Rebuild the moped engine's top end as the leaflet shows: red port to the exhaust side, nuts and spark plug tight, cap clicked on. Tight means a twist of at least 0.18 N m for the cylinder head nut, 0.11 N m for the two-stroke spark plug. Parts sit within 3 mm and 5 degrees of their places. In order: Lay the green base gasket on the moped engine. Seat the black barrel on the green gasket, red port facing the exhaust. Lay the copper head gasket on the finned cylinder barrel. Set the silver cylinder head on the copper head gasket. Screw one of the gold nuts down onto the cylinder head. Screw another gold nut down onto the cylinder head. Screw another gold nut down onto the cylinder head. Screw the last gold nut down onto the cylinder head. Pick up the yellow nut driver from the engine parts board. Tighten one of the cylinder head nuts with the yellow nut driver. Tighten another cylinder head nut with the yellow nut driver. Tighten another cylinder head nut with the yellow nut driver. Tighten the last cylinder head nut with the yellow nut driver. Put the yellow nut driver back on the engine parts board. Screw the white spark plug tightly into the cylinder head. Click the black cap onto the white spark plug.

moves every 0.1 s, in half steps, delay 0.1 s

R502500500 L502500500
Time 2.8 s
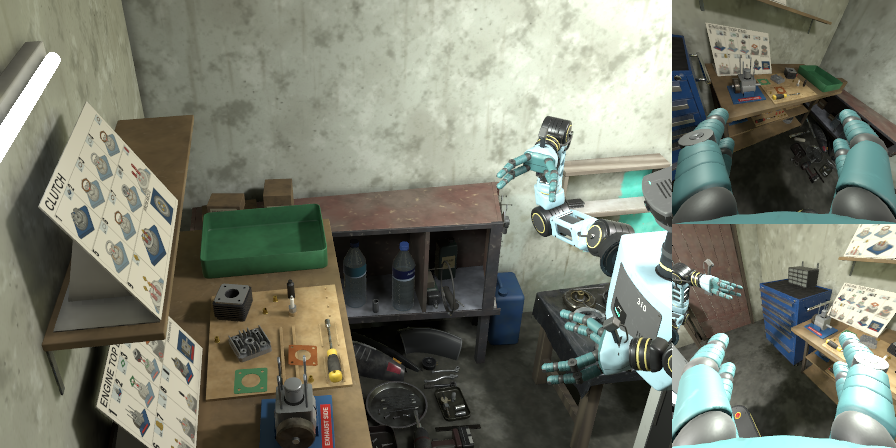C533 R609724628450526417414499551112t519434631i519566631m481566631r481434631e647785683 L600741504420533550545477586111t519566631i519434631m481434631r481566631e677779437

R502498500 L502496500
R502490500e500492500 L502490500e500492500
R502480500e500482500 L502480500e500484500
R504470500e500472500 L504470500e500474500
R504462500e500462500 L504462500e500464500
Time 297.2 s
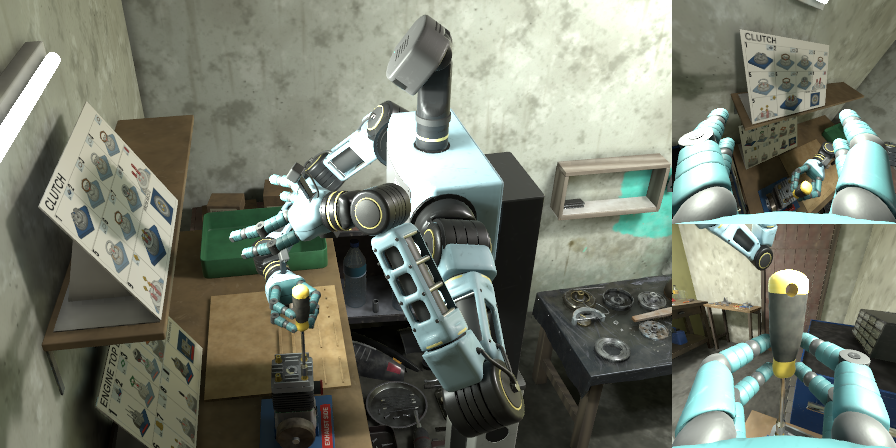C533 R474735523538503407408492462024t518482629i519521631m481517630r481482630e486720642 L466653490418533547541477588111t519566631i519434631m481434631r481566631e545692428

R502494502i501459473m502468483r501534481
Ri501459473m501468483r501534481
Ri501459473m501468483r501534481
Ri501459473m501468483r501534481
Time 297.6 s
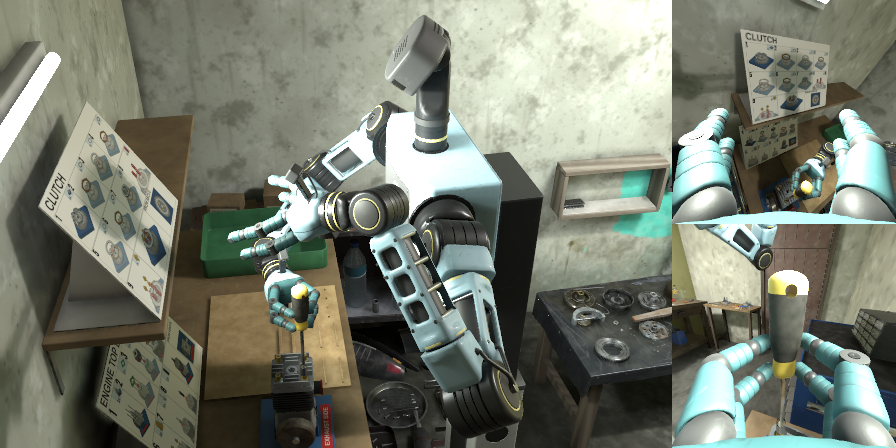C533 R474735523538503407408492462024t518481629i519521631m481517630r481482630e485720642 L465653490418533547541477588111t519566631i519434631m481434631r481566631e545692428

Ri501459473m501468483r501534481
Ri501459473m501468483r501534481
R501500504i501459473m501468483r501534481
R501500506i501459473m501468483r501534481
R501506506i501459473m501468483r501534481e496494503
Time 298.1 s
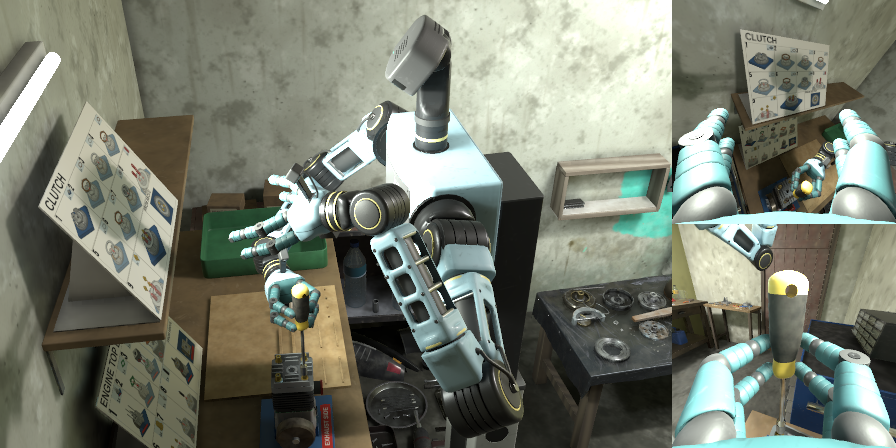C533 R474735523538503407408492462024t518481629i519521631m481517630r481482630e486720642 L465653490418533547541477588111t519566631i519434631m481434631r481566631e545692428

R503510506500502500500i501459473m501468483r501534481e498496502
R503510504500510500500i501459473m501468483r501534481e507500509
R505506503500520500500i501459473m501468483r501534481
R507506503502528500500i501459473m501468483r501534481
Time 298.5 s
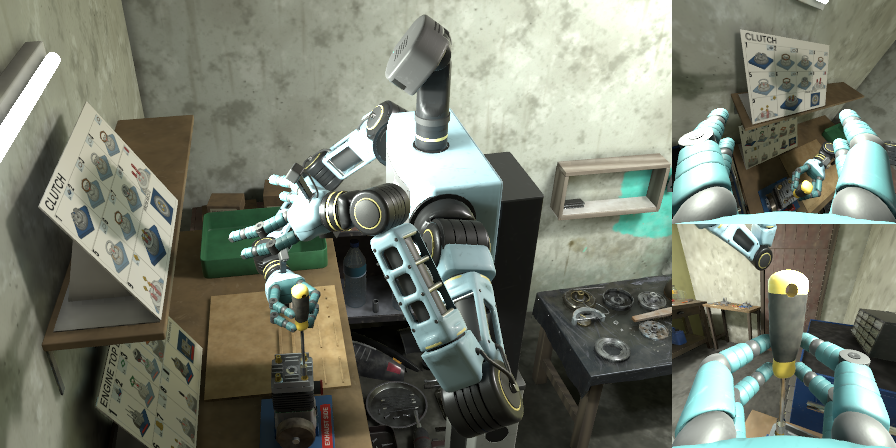C533 R474735523535503407407492464024t518482629i519521631m481517630r481482630e486719644 L465653490418533547541477588111t519566631i519434631m481434631r481566631e545692428

R505506503502530500500i501459473m501468483r501534481
R503506504502522500500i501459473m501468483r501533481
Ri501459473m501468483r501533481
Ri501459473m501468483r501533481
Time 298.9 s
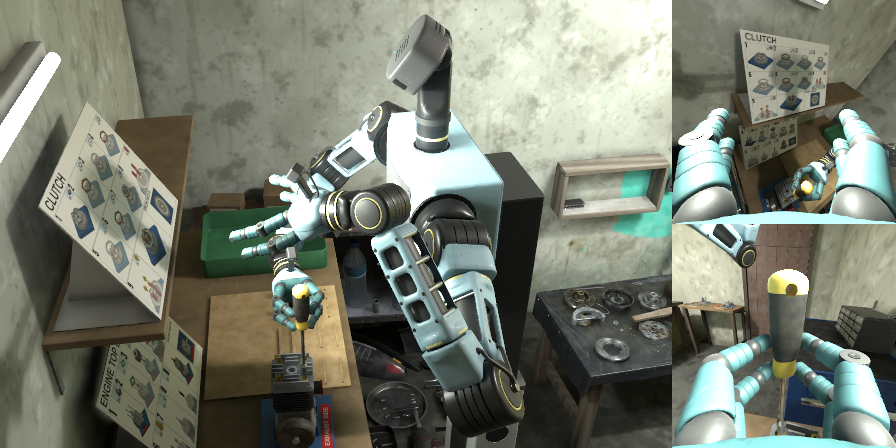C533 R475735523522504403403492478024t518481629i519521631m481517630r481482630e490720647 L466653490418533547541477588111t519566631i519434631m481434631r481566631e545692428

R502506502500502500500i501459473m501468483r501533481
Ri501459473m501468483r501533481
R502506502i501459473m501468483r501533481
Ri501459473m501468483r501533481
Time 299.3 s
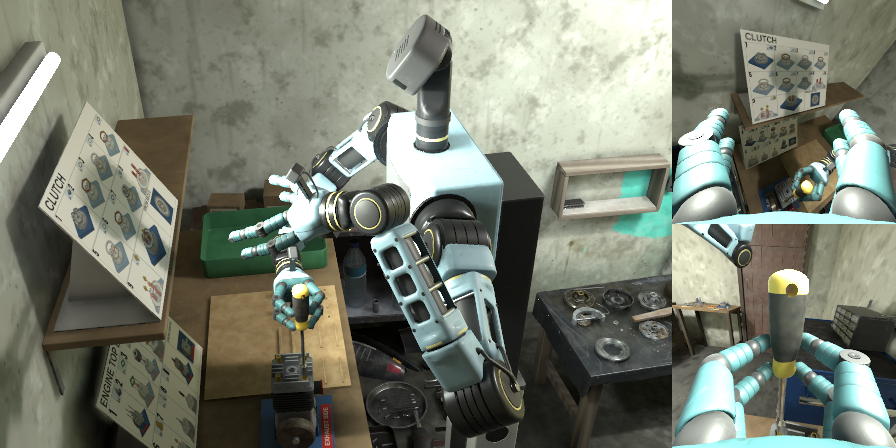C533 R474735523521503402403492479024t518482629i519521631m481517630r481482630e490720647 L465653490418533547541477588111t519566631i519434631m481434631r481566631e545692428

R502502502i501459473m501468483r501533481
R502498502i501459473m501468483r501533481
R502494502i501459473m501468483r501533482
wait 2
R502496502
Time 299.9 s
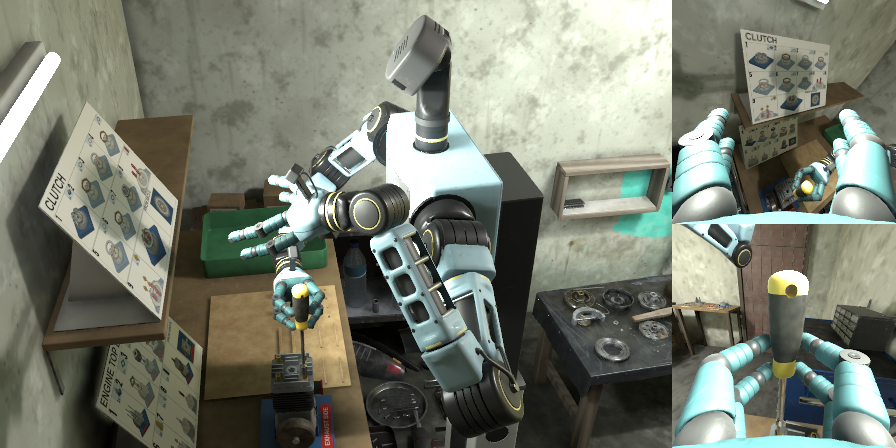C533 R474735523521504402402493479024t518481629i519521631m481517630r481482630e490720648 L465653490418533547541477588111t519566631i519434631m481434631r481566631e545692428

hold
hold
R502500500
R502502498
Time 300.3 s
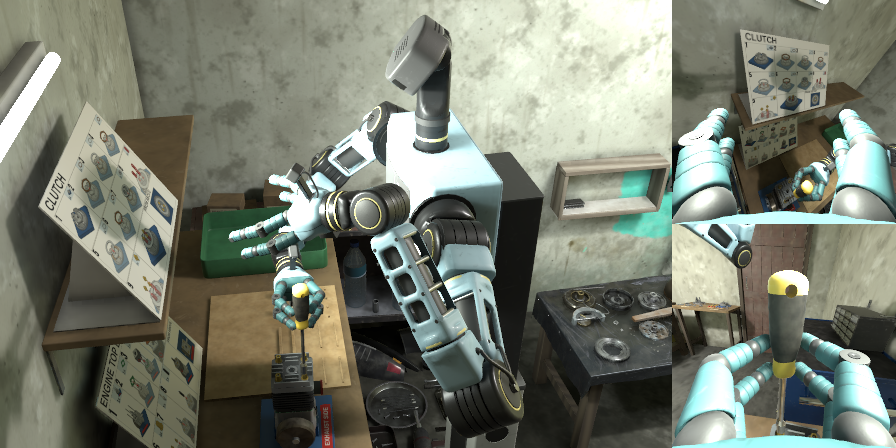C533 R475735523521504402402492479024t518481629i519521631m481517630r481482630e490719648 L465653490418533547541477588111t519566631i519434631m481434631r481566631e545692428

R502506498
R502510500500498500500
R500508502500488500500
R498508502500476500500
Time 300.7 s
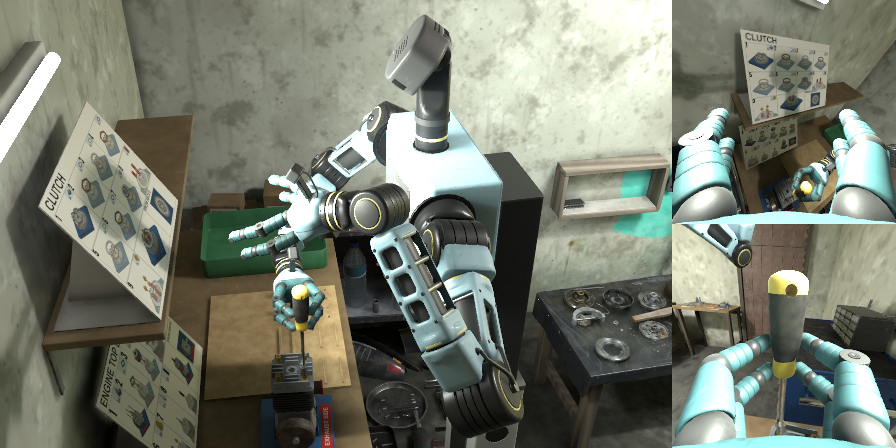C533 R474735523521503402403492479024t518481629i519521631m481517630r481482630e490720647 L465653490418533547541477588111t519566631i519434631m481434631r481566631e545692428

R496506503500466500500
R496506501502464500500
R496506501502474500500
hold
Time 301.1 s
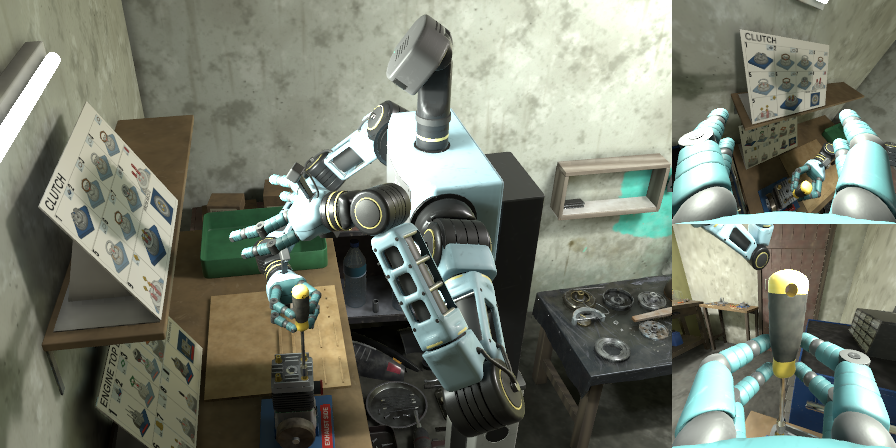C533 R474735523537503407408492462024t518481629i519521631m481517630r481482630e486720643 L465653490418533547541477588111t519566631i519434631m481434631r481566631e545692428

hold
Rt500527486i501459473m501469484r501534482
R503506504
hold
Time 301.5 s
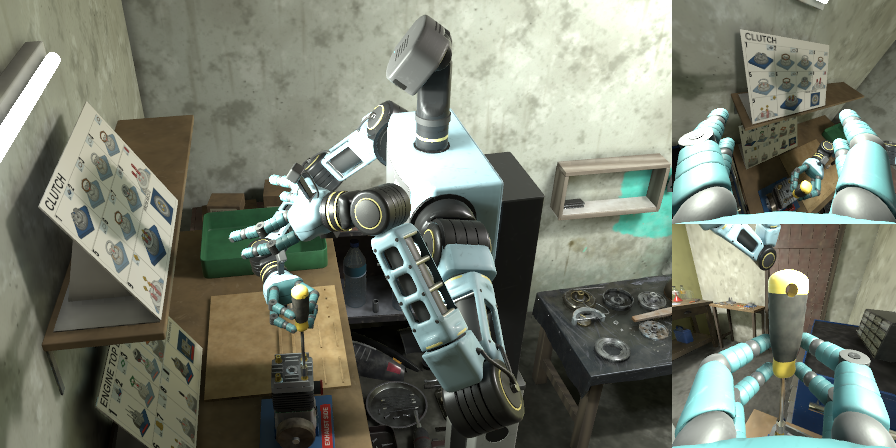C533 R474735523541503409409493459024t519482629i519521631m481517630r481482630e484720641 L466653490418533547541477588111t519566631i519434631m481434631r481566631e545692428

R502502502
R502496502
R502494502
hold
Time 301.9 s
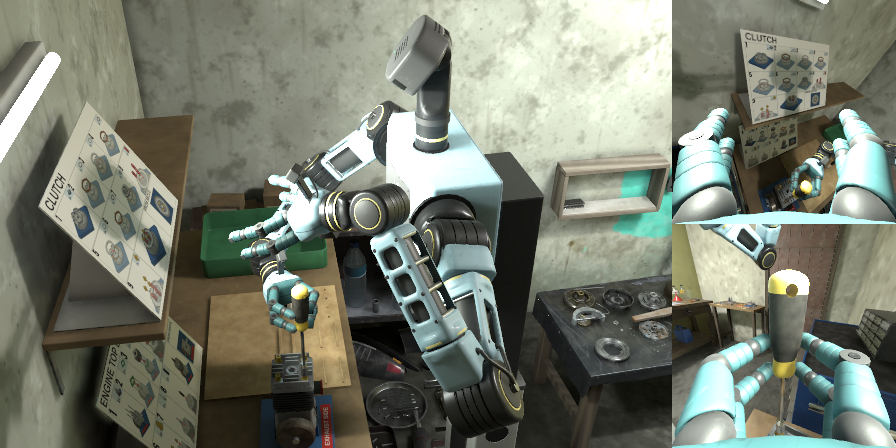C533 R474735523541504409409493459024t519482629i519521631m481517630r481482631e484719641 L465653490418533547541477588111t519566631i519434631m481434631r481566631e545692428

hold
hold
hold
hold
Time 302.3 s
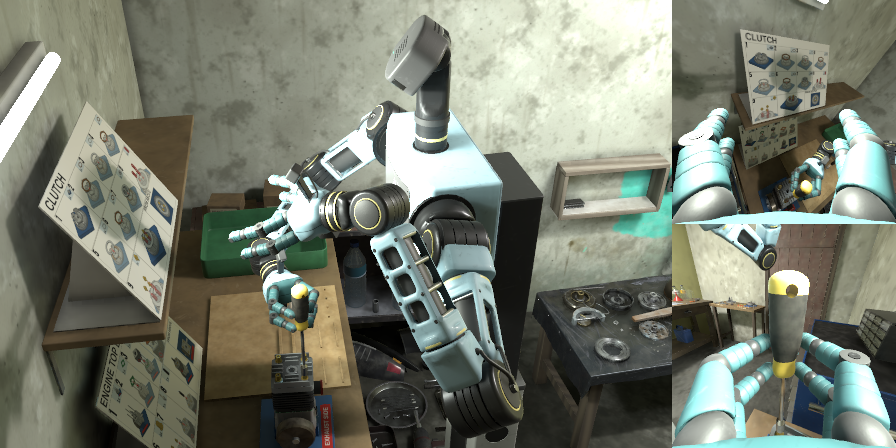C533 R474735523541504409409493459024t519482629i519521631m481517630r481482631e484719641 L465653490418533547541477588111t519566631i519434631m481434631r481566631e545692428

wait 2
R503498506
R503500508
R503504508
R505510503
R505510503500514500500
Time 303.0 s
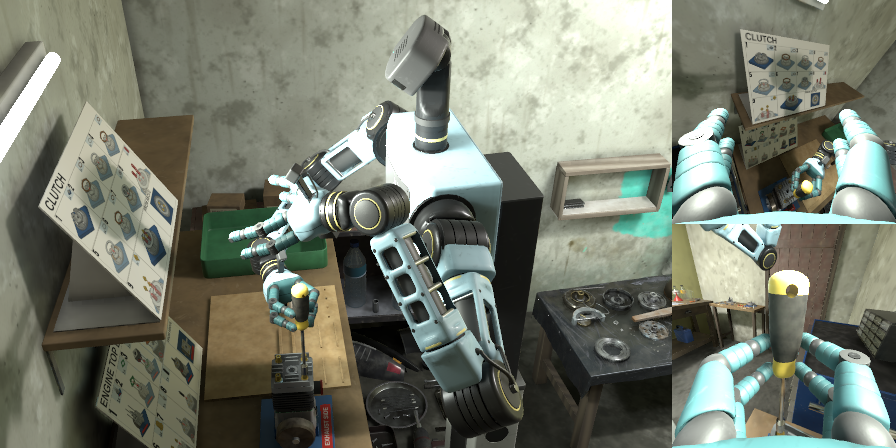C533 R474735523541504409409493459024t519482629i519521631m481517630r481482631e484719642 L465653490418533547541477588111t519566631i519434631m481434631r481566631e545692428

R506506501500528500500e526502529
R507506503500542502500
R507506503500544500500
R505502503500534500500
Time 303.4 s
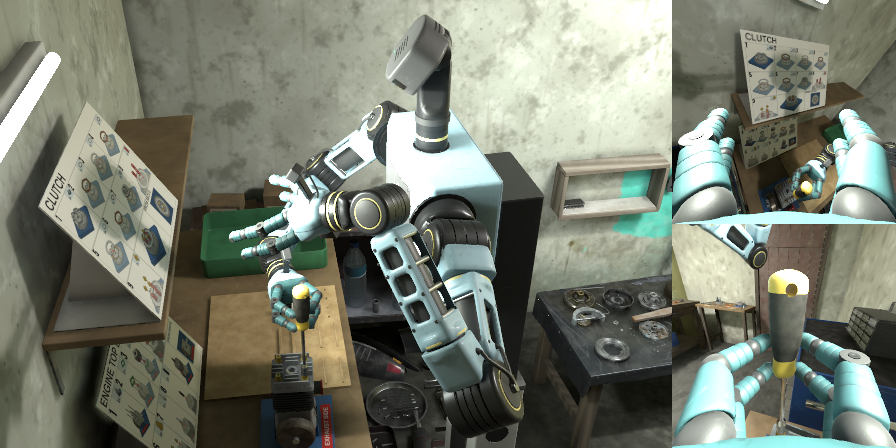C533 R475736523527504404404492473024t519482629i519521631m481517630r481482631e490720646 L465653490418533547541477588111t519566631i519434631m481434631r481566631e545692428

hold
hold
R502498502
hold
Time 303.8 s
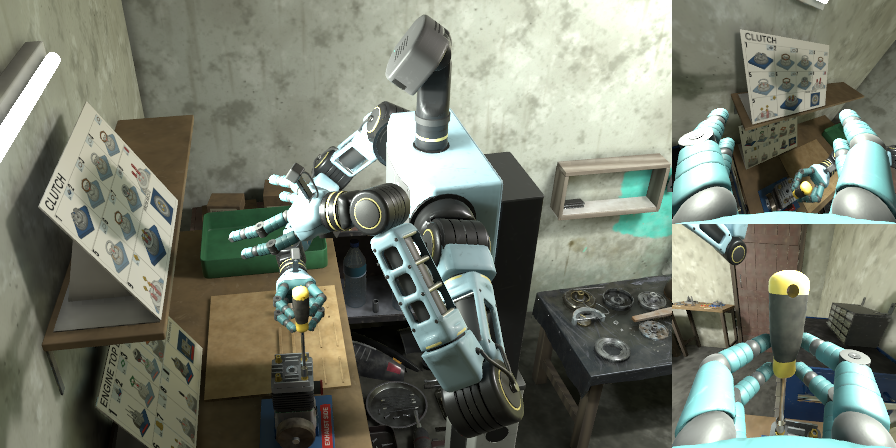C533 R475736523516504401402492484024t519482629i519522631m481518631r481482631e492720648 L465653490418533547541477588111t519566631i519434631m481434631r481566631e545692428

hold
R502498502498502500500
Ri501458472m501468483r501533481
R504502501498508500500i501458472m501468483r501533481
R504504501500514500500i501458472m501468483r501533481
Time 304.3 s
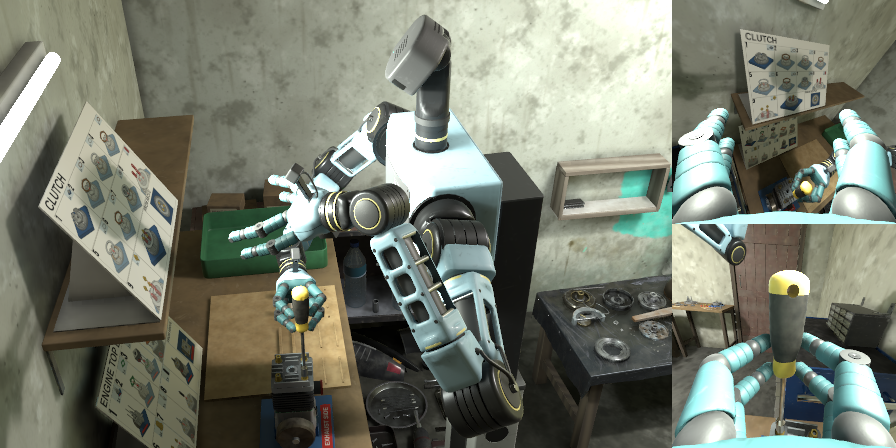C533 R475736523516504401402493484024t519482629i519522631m481518631r481482631e493721648 L465653490418533547541477588111t519566631i519434631m481434631r481566631e545692428

R506504501500530500500i501458472m501468483r501533481
R506504501500542500500i501458473m501468484r501533482
R508504501500554500500
R508504501500558500500i501458472m501468483r501533482
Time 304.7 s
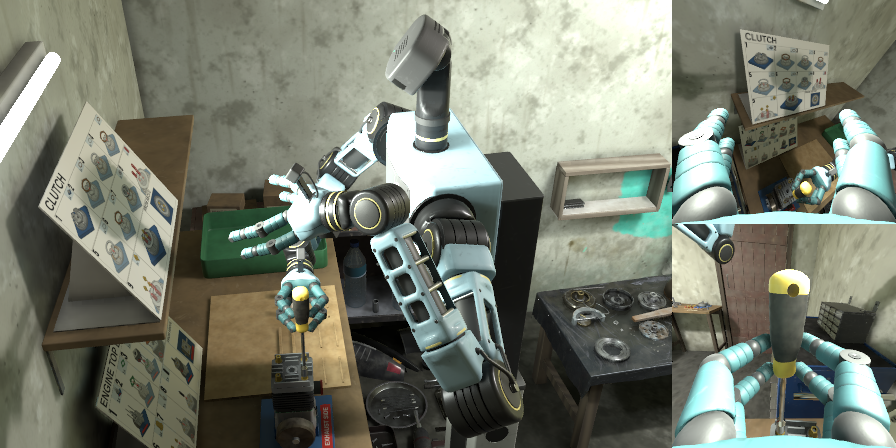C533 R475737523500504400400493499024t519482629i519522631m481518631r481482630e498723650 L465653490418533547541477588111t519566631i519434631m481434631r481566631e545692428

R508504499500560500500i501458472m501467483r501533482
R506504499500558500500
R504504499500542500500
R502504502500526500500t499525487i501457472m501466482r501532482
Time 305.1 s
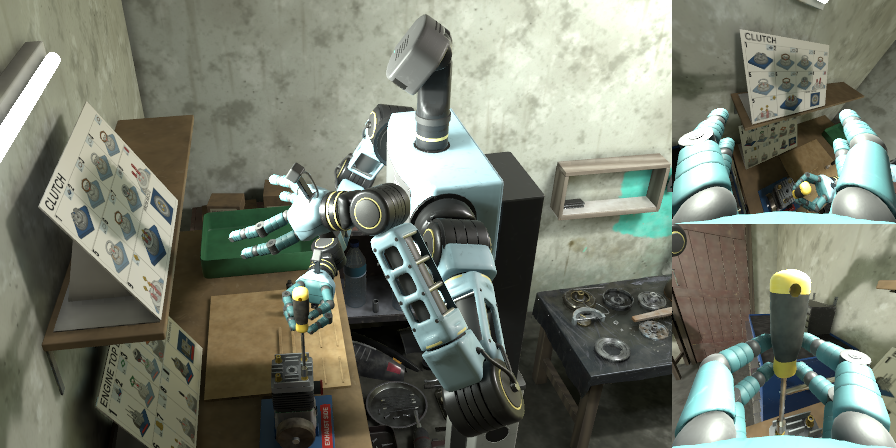C533 R475737523473504404404492526024t519483628i519522631m481518631r481483630e507727650 L465653490418533547541477588111t519566631i519434631m481434631r481566631e545692428

Ri501457472m501466482r501532482
Ri501457472m501466482r501532483
Ri501457472m501466482r501531484
Ri501457472m501465481r501531483
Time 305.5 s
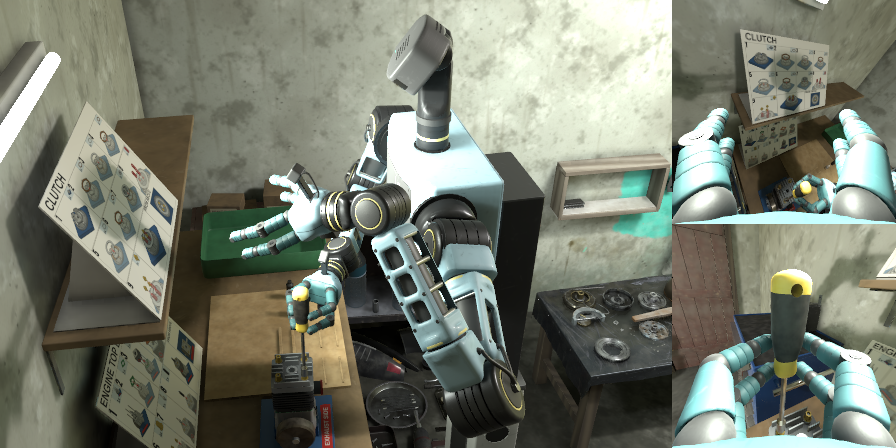C533 R475737523464504407407493536024t519483628i519523631m481519631r481483630e512729649 L466653490418533547541477588111t519566631i519434631m481434631r481566631e545692428

R500504502500496500500i501457471m501465481r501531483
R498504502500482502500i501457471m501465481r501531483
R496504503500468502500t500524488i501457471m501465481r501531483
R495504505500460500500i501457471m501466481r501531483
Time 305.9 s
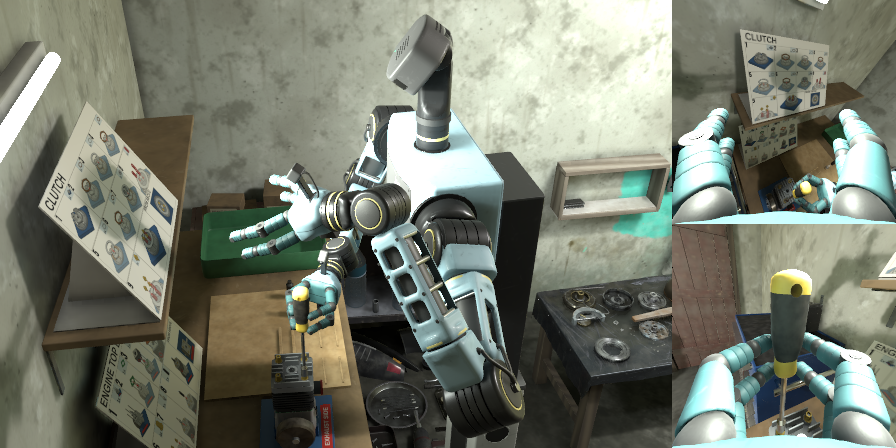C533 R476737523469504405405492530024t519483628i519523631m481519631r481483630e508728650 L466653490418532547541477588111t519566631i519434631m481434631r481566631e545692428

R495500505500464500500i501457471m501466481r501531483
R497490505i501457472m501466482r501531483
R500488502i501457472m501467482r501532483
Ri501457472m501467482r501532483
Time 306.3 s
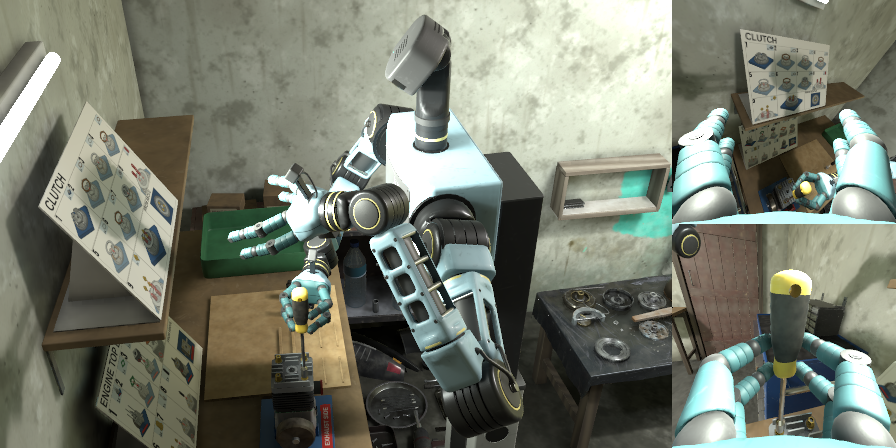C533 R475737523486504401401493514024t519483628i519522631m481518631r481483630e502724651 L465653490418533547541477588111t519566631i519434631m481434631r481566631e545692428

Ri501457472m501467482r501532483
Ri501457472m501467482r501532483
R500498502498498500500i501457472m501467482r501532483
Ri501457472m501467482r501532483
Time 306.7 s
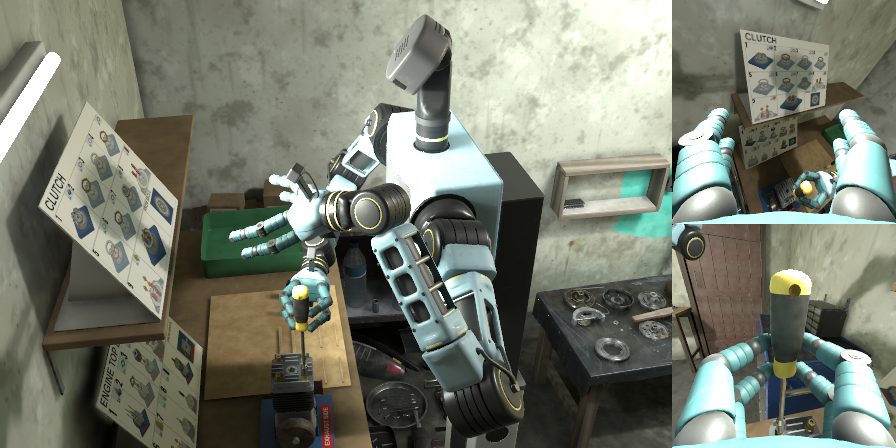C533 R475736523487504401401492512024t519483628i519522631m481518631r481483630e501723651 L466653490418532547541477588111t519566631i519434631m481434631r481566631e545692428

Ri501457472m501467482r501532483
Ri501457472m501467482r501532483
R502496502i501457472m501467482r501532483
R501480504500496502500i501457471m501467482r501532483
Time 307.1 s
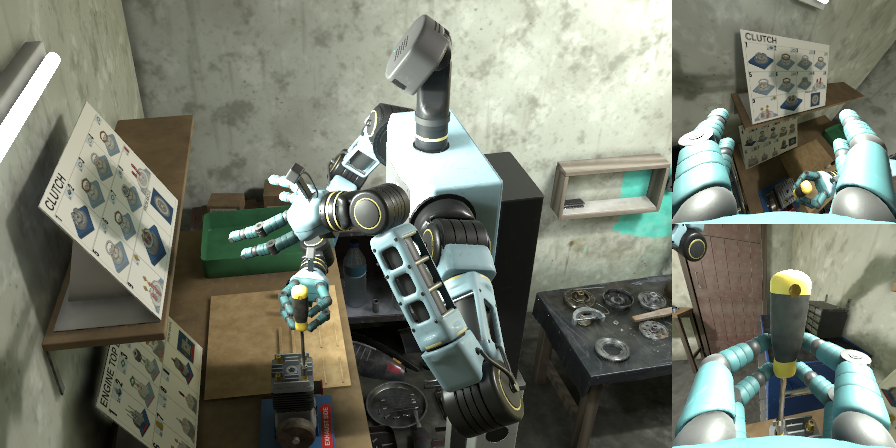C533 R475736523488503401401493512024t519483628i519522631m481518631r481483630e501724651 L465653490418533547541477588111t519566631i519434631m481434631r481566631e545692428

R495464509500488502500i501457471m502467482r501532483
R481470521500472500500i501457472m502467482r502532483
R468490533500456500500t499525488i501458472m502467482r502532483
R458506545502440498500i501458472m502467482r502532483
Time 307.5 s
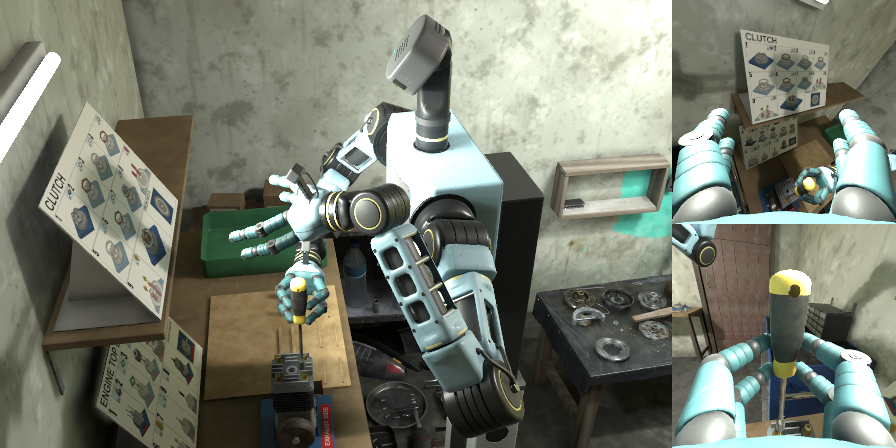C533 R473732525500504400400492499024t519482628i519522631m481518631r481483630e496719653 L465653490418533547541477588111t519566631i519434631m481434631r481566631e545692428

R451510552502430500500i501458472m502467482r502532483e437478473
R447502554502424500500i501458472m502467482r502532483
R447492552502422500500i501458472m502467482r502532483
R451482550502426500500i501458472m502467482r502532483
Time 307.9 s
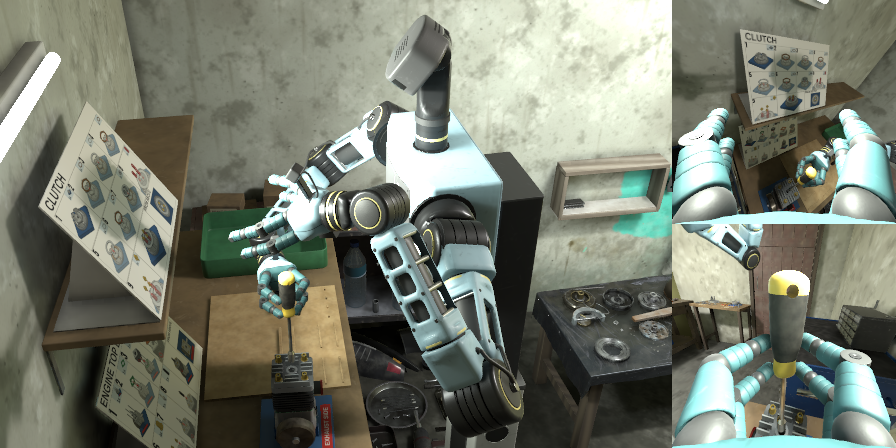C533 R465733534540505408409493460024t518482629i519522630m481518631r481483631e485716647 L465653490418533547541477588111t519566631i519434631m481434631r481566631e545692428

R458480545502434500500i501458471m502467482r502532482
R469492535502450500500i501458471m502467482r502532482
R479506525502466500500i501458472m502467482r502532483
R490512516502480502500i501458472m502467482r502532482
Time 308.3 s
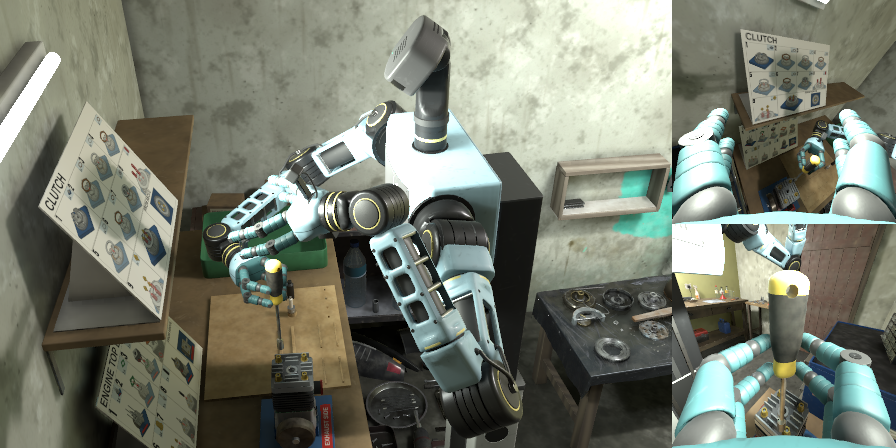C533 R460731540564505424424494436024t518482629i519521630m481518631r481483631e477714638 L465653490418533547541477588111t519566631i519434631m481434631r481566631e545692428

Ri501458472m502467482r502532482
Ri501458472m502467482r502532482
Ri501458472m502467482r502532482
Ri501458472m502467482r502532482
Ri501458472m502467482r502532483
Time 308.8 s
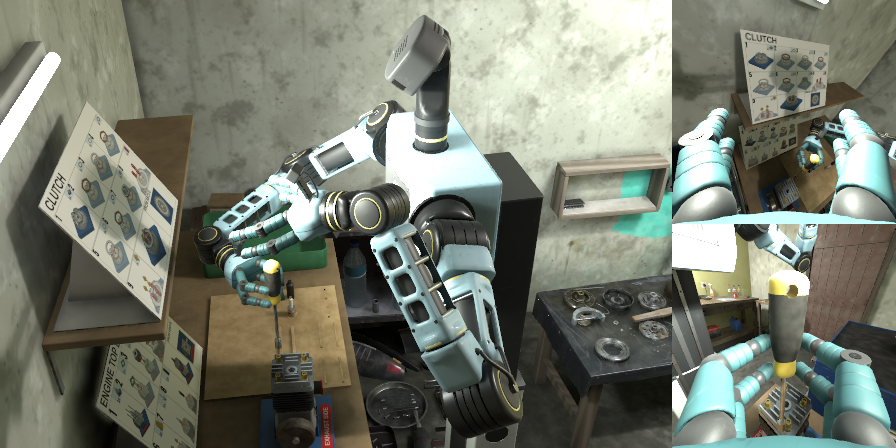C533 R459733541569506428428494431024t518482629i519521630m481518631r481483631e474713634 L465653490418533547541477588111t519566631i519434631m481434631r481566631e545692428

R503500492500496500500i501458472m502467482r502532483
R502504473500490500500i501458472m502467482r502532482
R501506465500492500500i501458472m502467482r502532482
R502508473500504500500i501458472m502467482r502532482
R502508488500512500500i501458472m502467482r502532483
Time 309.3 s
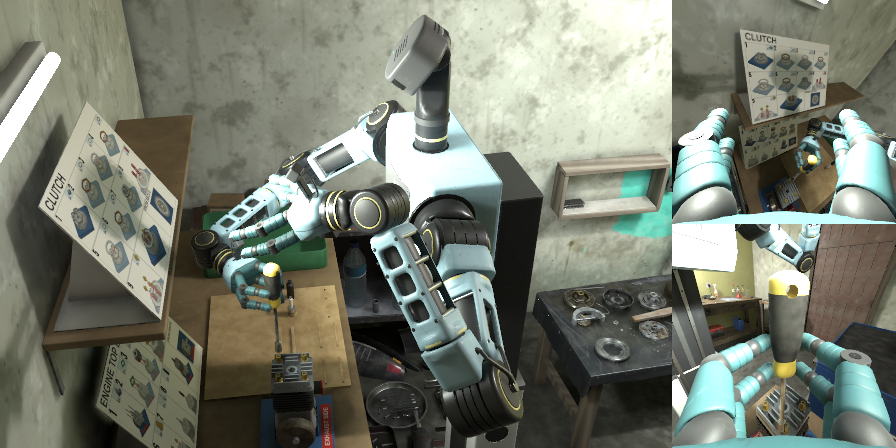C533 R459734538572506430431494428024t518482629i519521630m481518631r481483631e473713629 L465653490418533547541477588111t519566631i519434631m481434631r481566631e545692428

R504504499500512500500i501458472m502467482r502532483e507500517
Ri501458472m502467482r502532483
Ri501458472m502467482r502532482
Ri501458472m501467482r501532482
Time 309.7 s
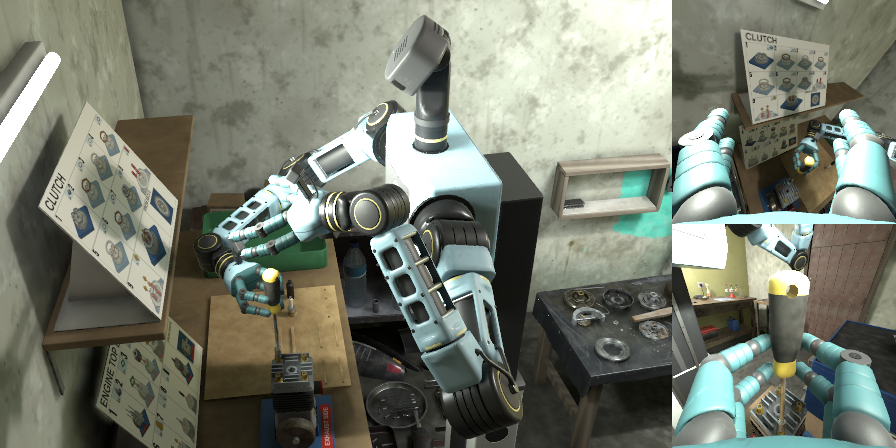C533 R459735536568506427427494432024t518482629i519521630m481518631r481482631e474714630 L465653490418533547541477588111t519566631i519434631m481434631r481566631e545692428

Ri501458472m501467482r501532483
R502500502500502500500i501458472m501467482r501532483
R503502504500508500500i501458472m501467482r501532483
R503504504500514500500i501458472m501467482r501532482
